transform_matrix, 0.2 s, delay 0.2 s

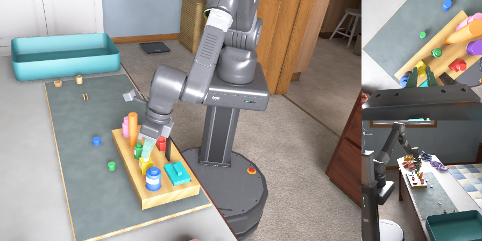R 552 -268 833, -3 -20 -98, -99 17 0, 21. Base. Camera 1246 -162 1400, -83 -3 -55, -8 99 8
matrix: -0.165 -0.986 -0.034 0.552 -0.965 0.169 -0.202 -0.268 0.204 -0.001 -0.979 0.833; gripper: 0.021
base: 0.000 0.000 0.000

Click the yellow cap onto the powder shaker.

matrix: -0.165 -0.986 -0.034 0.554 -0.965 0.168 -0.202 -0.267 0.205 -0.001 -0.979 0.822; gripper: 0.010
